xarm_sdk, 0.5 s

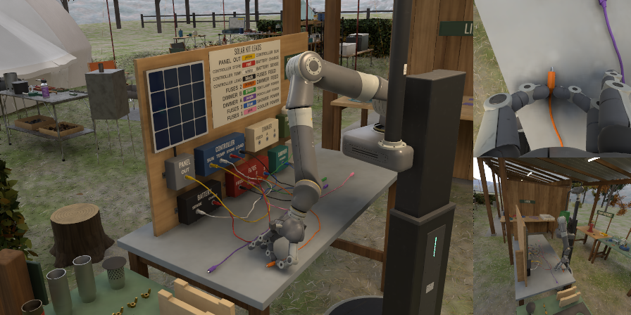R 86 544 10, 13 41 -90, 99 -6 12, 6, tips 0 -17 158, 30 104 173, 0 12 160, -30 110 168. Base. Camera -923 1364 851, 78 -53 -33, -57 -82 -4
arm.set_servo_cartesian([85.6, 544.1, 10.5, 172.5, -24.4, 89.7])
arm.set_gripper_position(32)
arm.move_thumb(0.0, -17.3, 157.6)
arm.move_index(30.3, 103.7, 173.0)
arm.move_middle(0.0, 11.8, 159.8)
arm.move_ring(-30.3, 109.7, 168.0)
base.move(0.0, 0.0, 0.0)

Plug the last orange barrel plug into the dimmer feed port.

arm.set_servo_cartesian([101.9, 530.7, 83.9, 171.0, -20.9, 85.1])
arm.set_gripper_position(0)
arm.move_thumb(0.0, -7.3, 151.7)
arm.move_index(30.3, 106.8, 171.0)
arm.move_middle(0.0, -2.3, 151.8)
arm.move_ring(-30.3, 94.7, 176.4)
